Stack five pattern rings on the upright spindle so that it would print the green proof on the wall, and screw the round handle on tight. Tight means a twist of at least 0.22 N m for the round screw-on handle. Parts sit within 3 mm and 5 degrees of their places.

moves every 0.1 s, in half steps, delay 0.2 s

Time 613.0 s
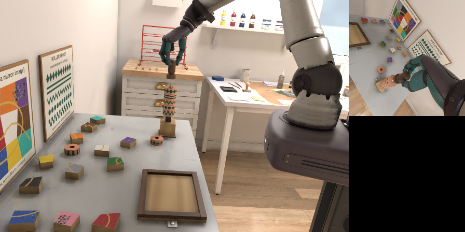C519 R499540524500600500413500450020t515530624i524564625m506565625r490543556l478542551e568457473

hold
R504506498t500516495
R507514495
R508522496
R505524497
R504524498
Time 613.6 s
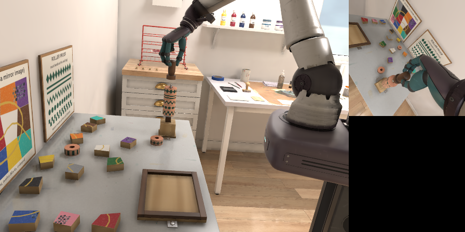C519 R499540523500600500413500450020t514530624i524564625m506565625r490543556l478542551e569457473

R501522498
R501518498
R501514498
R500512500
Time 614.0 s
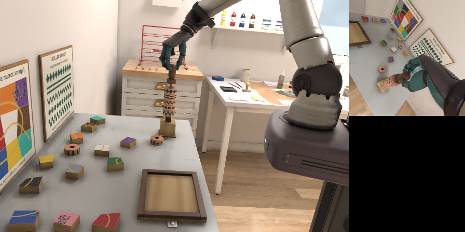C519 R500544523500600500413500450020t514530624i524564625m506565625r490543556l478542551e568458474

R497510500
hold
hold
hold
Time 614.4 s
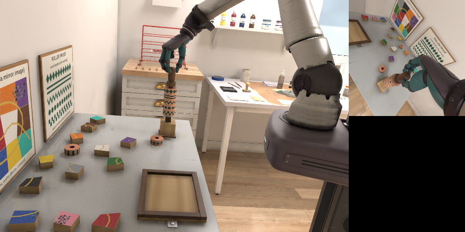C519 R500547523500600500413500450020t514530624i524564625m506565625r490543556l478542551e568459475

hold
R501500498500542500500
R501500498500584500500
R503500500500620500500
